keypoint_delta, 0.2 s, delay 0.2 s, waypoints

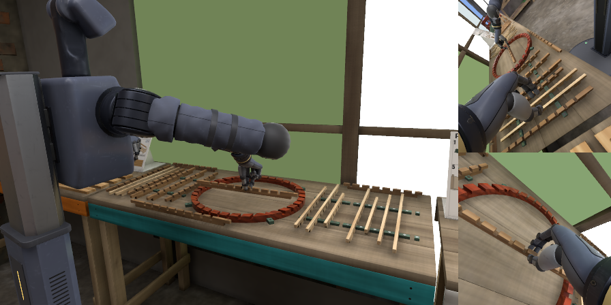R 53 424 1194, -1 100 1, 50 0 87, 7, tips 15 35 124, 23 57 125, 6 57 125, -9 40 61, -20 39 55. L -473 356 1445, 0 100 0, -79 0 61, 24, tips 15 -27 124, 23 -66 125, 6 -66 125, -10 -40 67, -21 -39 60. Base. Camera 1269, -1 23 97, 100 4 0

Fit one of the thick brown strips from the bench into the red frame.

R500504499504500507497500495t502516494i499492497m499492496r500500500l501500500 L500499499504500498497500503t500500500i500500500m500501500r500500500l501499500
